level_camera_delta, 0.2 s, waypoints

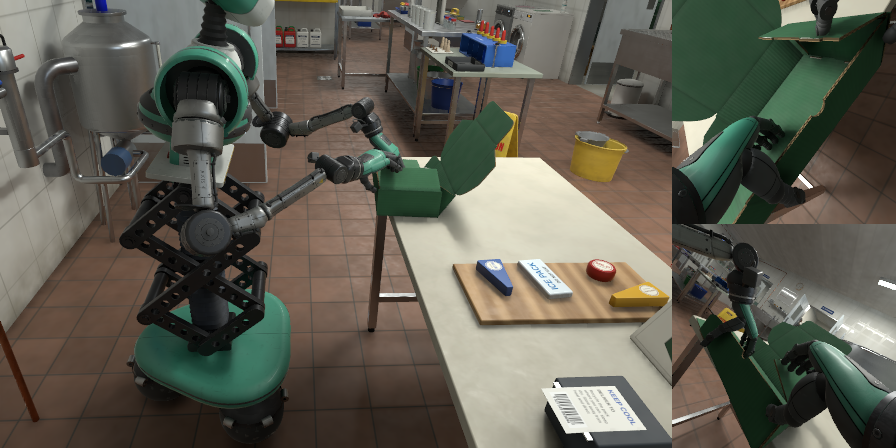R 141 525 1202, 46 77 43, 56 -63 53, 63, tips 15 9 124, 22 89 125, 4 85 125, -12 86 122, -28 88 110. L 163 601 1378, -11 99 5, -92 -12 37, 82, tips 15 2 124, 21 -97 124, 3 -94 124, -12 -88 122, -28 -90 109. Base. Camera 1402, 2 49 87, 100 -3 0

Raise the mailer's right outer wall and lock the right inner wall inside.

R502504499499500501499t500500500i500495500m500500500r500500500l500500500 L495498496502500505498t500499500i500503501m500501500r500500500l500500500 B500500500
